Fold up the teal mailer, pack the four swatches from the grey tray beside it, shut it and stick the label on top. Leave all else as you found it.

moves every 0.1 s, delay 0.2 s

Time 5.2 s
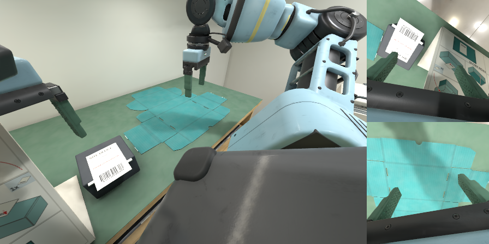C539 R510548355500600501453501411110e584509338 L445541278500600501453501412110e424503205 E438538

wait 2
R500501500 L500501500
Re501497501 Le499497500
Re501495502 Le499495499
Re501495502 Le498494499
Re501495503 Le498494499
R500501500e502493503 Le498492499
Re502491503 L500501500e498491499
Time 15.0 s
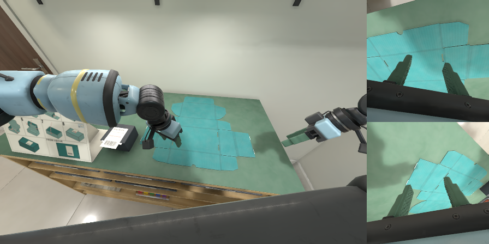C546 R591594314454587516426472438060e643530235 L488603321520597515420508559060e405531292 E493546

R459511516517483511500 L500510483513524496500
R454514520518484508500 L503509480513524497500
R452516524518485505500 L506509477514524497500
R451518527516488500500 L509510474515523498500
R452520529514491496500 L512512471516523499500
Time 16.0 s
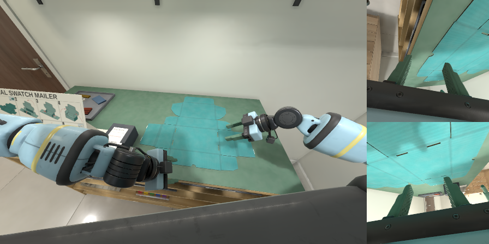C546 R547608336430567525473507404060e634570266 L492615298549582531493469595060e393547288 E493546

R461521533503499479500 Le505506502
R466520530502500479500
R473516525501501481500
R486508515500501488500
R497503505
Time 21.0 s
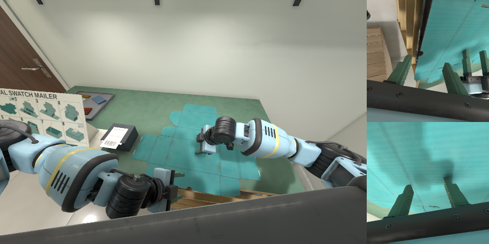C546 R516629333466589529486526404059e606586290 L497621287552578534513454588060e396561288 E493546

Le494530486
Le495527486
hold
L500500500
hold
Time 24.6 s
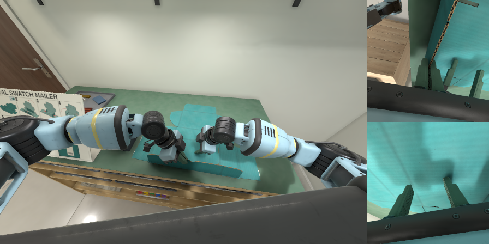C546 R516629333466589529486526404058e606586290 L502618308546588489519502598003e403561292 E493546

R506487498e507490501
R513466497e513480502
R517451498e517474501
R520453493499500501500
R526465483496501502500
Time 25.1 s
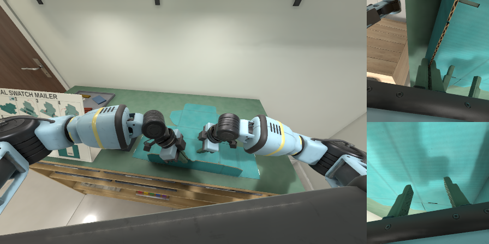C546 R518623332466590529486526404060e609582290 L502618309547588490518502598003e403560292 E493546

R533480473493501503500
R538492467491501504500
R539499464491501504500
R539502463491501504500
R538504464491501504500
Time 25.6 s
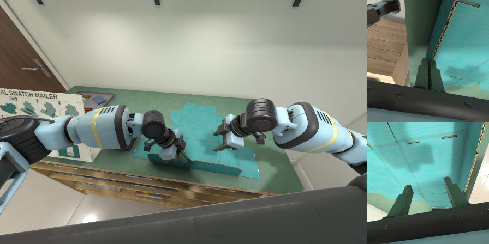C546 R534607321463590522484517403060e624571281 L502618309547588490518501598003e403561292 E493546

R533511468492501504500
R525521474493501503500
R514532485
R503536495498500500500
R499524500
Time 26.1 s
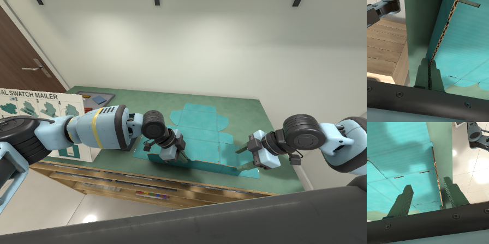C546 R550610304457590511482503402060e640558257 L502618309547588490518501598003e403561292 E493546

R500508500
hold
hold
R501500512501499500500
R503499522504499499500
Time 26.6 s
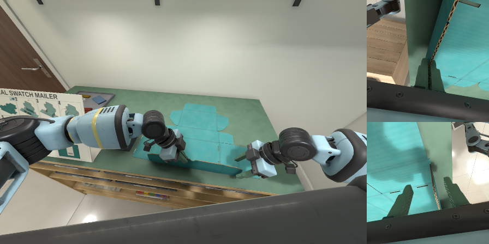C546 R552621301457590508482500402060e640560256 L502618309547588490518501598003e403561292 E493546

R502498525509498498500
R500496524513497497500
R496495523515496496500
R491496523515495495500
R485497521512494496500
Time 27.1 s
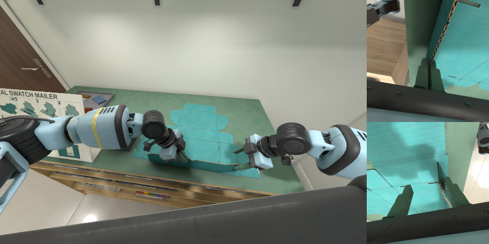C546 R553621309458590515484510402060e639562258 L502618309547588491518501598003e403561292 E493546

R482498519510493496500e488513520
R478499515507492496500
R476499511505491497500
R474499507504491497500
R474499503504491497500
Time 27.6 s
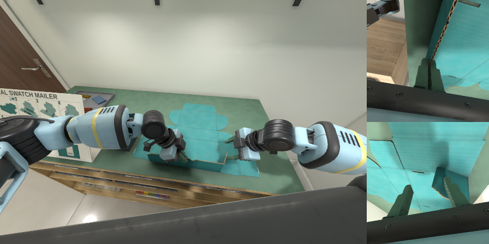C546 R545619321463587531499534406060e633569268 L502618309547588491518501598003e403560292 E493546

R473499498504491497500
R474500493504490497500
R475500489504490497500
R478499489504490496500
R486499493503494498500
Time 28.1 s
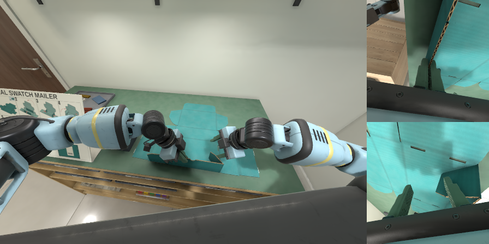C546 R531618321463587532518540410060e624576278 L502618309547588491518501598003e403560292 E493546

R495500497501498500500
hold
hold
R505484504 L502505500
R512469509499498500500 L507505501e508498504
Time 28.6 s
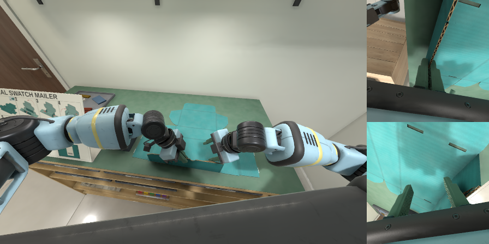C546 R525617318462587532528543414059e620579282 L502618309547588491518501598003e403560292 E493546

R524469515500492501500 L513505502
R536480520499486502500 L517504502499499501500
R543490522499482502500 L517502502499499499500
R544496522499481502500 L516499502499500497500
R544500521499481502500 L516496502499500495500
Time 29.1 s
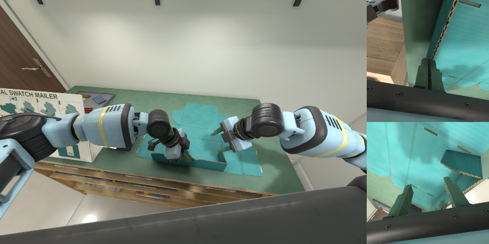C546 R535606323459587526537543417060e627569278 L506618310547588491517501599003e407560294 E493546

R544501521499480502500 L516494502499499494500
R545502520499480502500 L515494503499499495500
R545502520499480502500 L515494502498500495500
R544501521499480501500 L516494502498500494500
R543502520499480501500e491500515 L515495503499499494500
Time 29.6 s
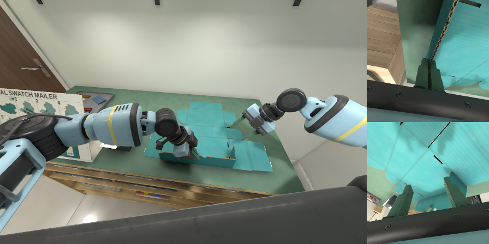C546 R559605335449586507563543435060e633564270 L515616311552585491516501599003e412561295 E493546

R540504520499481501500 L512497502
R536508520499482501500 L509499501
R525520518499485501500 L505500500
R515533516500490500500 L502500500
R508541514
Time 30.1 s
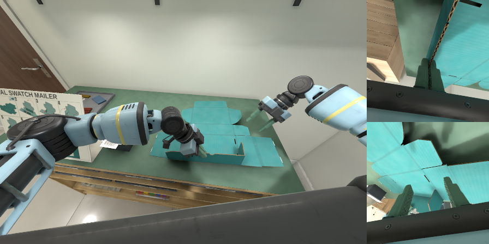C546 R582607346447584487580544460060e628565278 L521613312557582491515501599003e416563296 E493546

R502541511500499499500
R489527507500498499500
R478510505501496500500
R473501504501495501500
R474500503500495501500 L500501499
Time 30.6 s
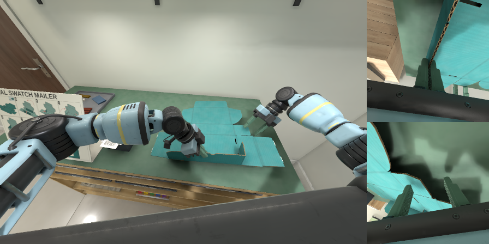C546 R584624353448583481583545468060e618572287 L522613312557582491515501599003e416563296 E493546

R482500502499495500500 L502504499500500501500
R490500502499495499497 L503508500500500504500
R493500502499495499500 L505508500500501505500
R494500501498495499500 L505509499500502505500e513495503
R494500501498495500500 L504509498501502505500
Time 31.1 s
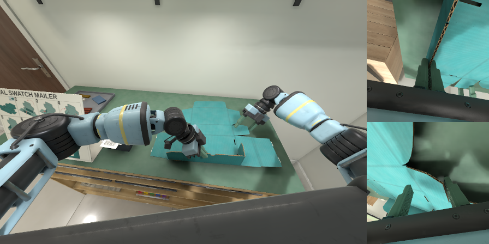C546 R574624354450583476586545476058e612574292 L522615312554584492514501599003e418562296 E493546

R494501502498495499485 L503508498501501505500
R495504503496495494500 L502506499
R496505503494495489485 L500504499499502502500
R496506504494495486500
R496505504494495486489
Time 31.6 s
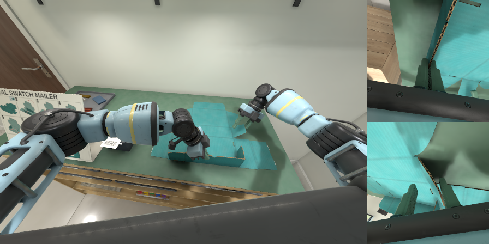C546 R571625356456583467590541482043e604573298 L524618313548588494513500599003e424560298 E493546

R498503504494497486500
R499502504494499485491
R499502504494499484500
R500503504495499485497
R502502503497500490500 L500504500
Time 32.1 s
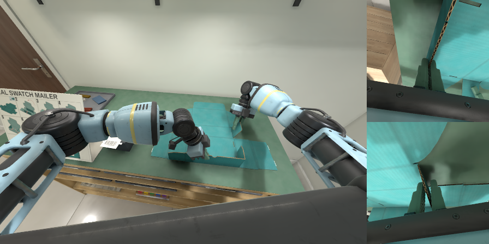C546 R569627358480587455598515485010e588569307 L524618312547588493514500599003e424560298 E493546

R504502501
R504502501500500498503
R503502501501500499495
hold
hold
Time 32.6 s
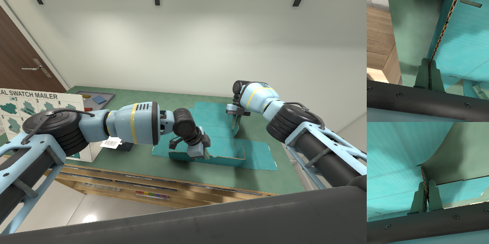C546 R569628358492586450599500485009e578567310 L524618313547588493514500599003e424560298 E493546

hold
hold
hold
R503499501504500499500
R503497500509500498500e541500489
R503495499512500498500
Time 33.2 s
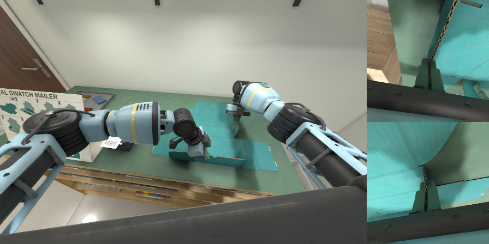C546 R568628358492587451599500485002e579568310 L525618313547588493515500599003e425560298 E493546

R502494498514500497500
R502493497516500497500
R501492496518500497500
R501492495519500497500
R501493495520500497500
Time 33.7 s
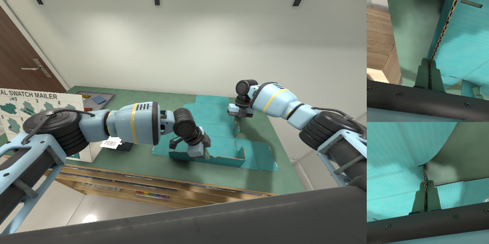C546 R568624356496596473599500485002e600568302 L525618312547588493515500599003e424560298 E493546

R500493494520500497500
R500494494520500497500
R500495493519500497500
R500495492519500497500
R500496492519499497500
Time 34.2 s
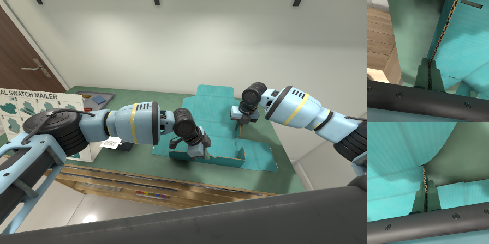C546 R568621353500600505599500485002e616566291 L525618312547588493515500599003e424560298 E493546

R499496492518499497500
R499497492518500496500
R499498491518500496500
R499498491518499497500e511499486
R499499491518499497500
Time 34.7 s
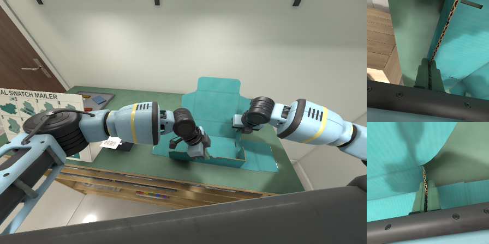C546 R567619348507591542599500484002e625566281 L525618312547588492516500599003e424560298 E493546

R499500490518499497500
R499501490515499497500
R499502491511499497500
R500504491507500498500 L499504500
R500506490505500498500
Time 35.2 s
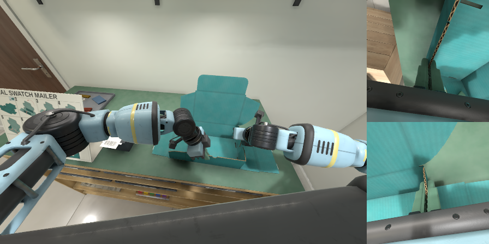C546 R567618343510573568599501485002e630568274 L524618312547588492516500599003e424560298 E493546

R499507490503499499500
R498509489499499499500 L499504501500497501500
R497512489
R497516490494499500500 L500504502
R498517492
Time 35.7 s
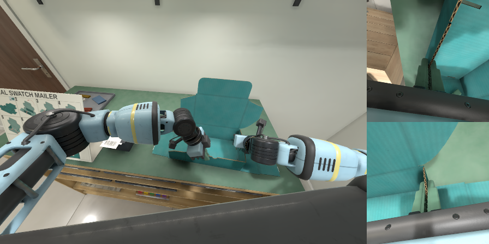C546 R567620340511565575599501484003e631570271 L524618312547588491517501599003e424560298 E493546

hold
hold
hold
L500504503500498501527
R500509499
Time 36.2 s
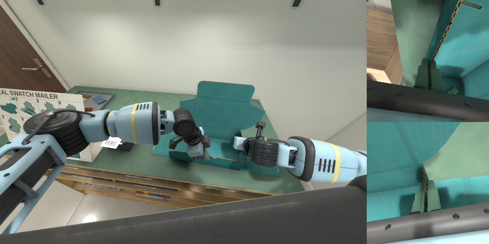C546 R567622338511568573599501485003e631570271 L524618312547588491517501599003e425560298 E493546

R500508500 L497503503
R500507501 L483499505
L467501508500501501500
L459503510
L459503510501501501500e467497491
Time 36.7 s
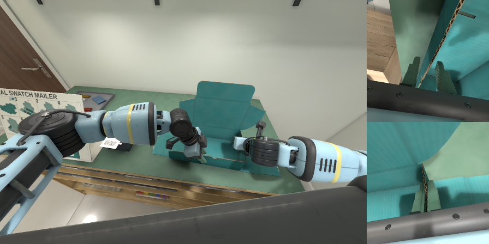C546 R566622337510568572599501485002e631570271 L521619312546588492515501599030e422560298 E493546

L459504510501502501500e469496490
L459504510500502501500
L459504510500501501500
L462504511501502501500
L479502516505502500500
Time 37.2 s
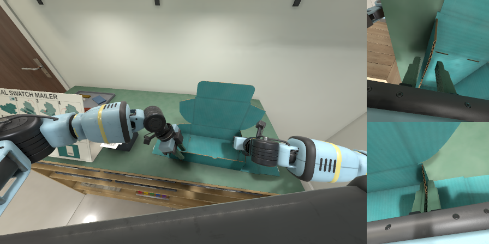C546 R567622338510568572599501485002e631570271 L499620318544589492518500598030e404560293 E493546

L497500522509502499500
L509499524513502499500
L513498523516503499500e507495505
L518498519515504499500e510495506
L522498517513505499500e515498507
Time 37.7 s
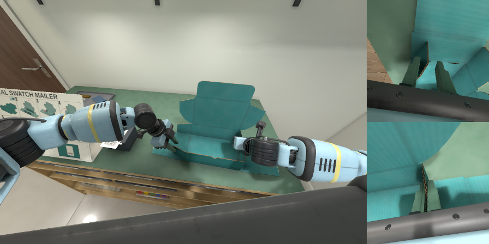C546 R567622338511568572599501485002e631570271 L491621328545589504522484596030e399560290 E493546

L526498512510506500500
L527499506506508501500
L527500500505508501500
L526500496505508501500
L525500491504509501500
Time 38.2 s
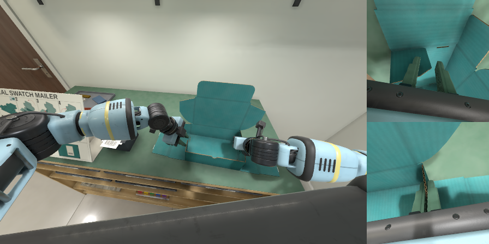C546 R567622338511568572599501485002e631570271 L504620334546587516533467588030e408559294 E493546

L523500487504509502500
L521500483505509502500
L517500481505509501500e510495503
L510500488503506500500e505496502
L503500496
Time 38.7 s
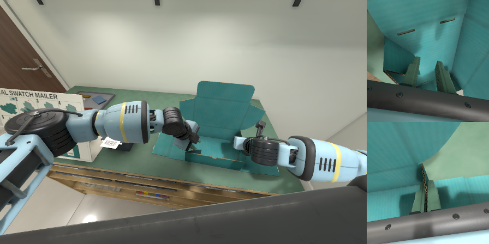C546 R567622338510569572599501485002e631570271 L516619327546587516549460578030e417559297 E493546

hold
hold
L500501501
hold
L500501501
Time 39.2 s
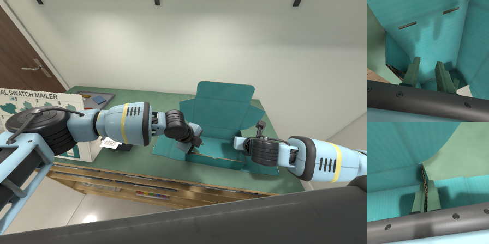C546 R567622338510569572599501485002e631570271 L518619325547587516551459575030e418558297 E493546

hold
L500501501
hold
L501501501
hold
L500492502500500500470
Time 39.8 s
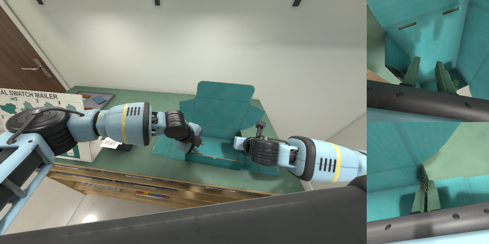C546 R567622338510569572599501485002e631570271 L518619325547587516551459575030e418558297 E493546

L500477505
L495471510501503499500
L487476515503507496500
L479486519504511494500
L474496520505513492500
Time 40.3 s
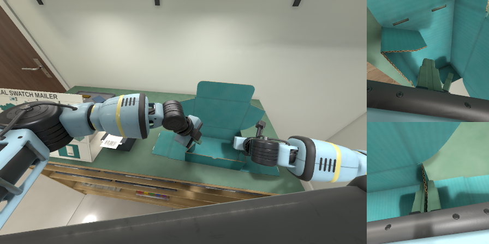C546 R566622338510569572599501485002e631570271 L517612327548587516552458574000e417554298 E493546

L472502521505514491500
L472504521505514492500
L472504521506514492500
L472504520506515491500
L471504520505515491500
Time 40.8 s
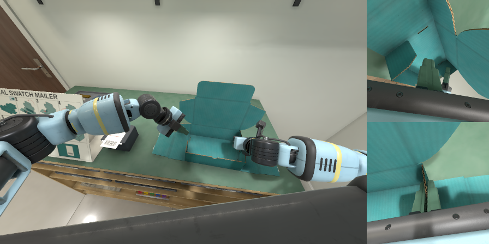C546 R567622337510569572599501485002e631570271 L502609339564577510561442554000e404561292 E493546

L471504520505515492500
L472505522506514492500
L474506525506514492500
L481510527505511494500e522506508
L493513529503506497500e531501513
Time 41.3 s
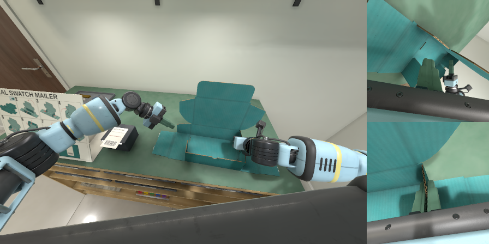C546 R567622338510569572599501485002e631570271 L486611350576565498562428530000e400571288 E493546

L501515530501502499500
L509517526500501500500
L519516520
L528514511
L532511502
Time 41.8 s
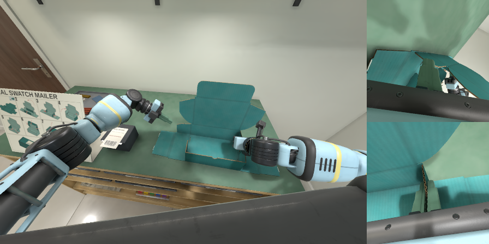C546 R567622337510569572599501485002e631570271 L485618364579561493561424523000e419573294 E493546

L524507496502499501500
L510504490504498501500
L499502486504497501500e458509491
L496501484505497501500
L497501484509496502500
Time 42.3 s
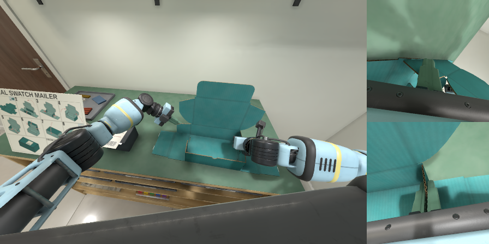C546 R566622337510569572599501485002e631570271 L496622362578562497561424521000e426576294 E493546

L498502482512494503500
L499501482514493504500
R501507500 L501501483515492504500
L505500485515493506500e478483495
L507500486515494507500e486476502
